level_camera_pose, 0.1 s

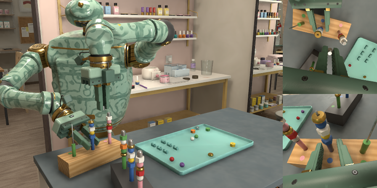R -159 342 785, 73 50 -46, -53 -1 -85, 30. L -119 222 792, 0 100 2, 72 -2 69, 11. Base. Camera 410, 0 23 97, 100 1 0
R460585446573550454447499415030 L470556448500600502572498569011 B500500500

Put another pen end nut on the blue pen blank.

L463553446500600501564499577000
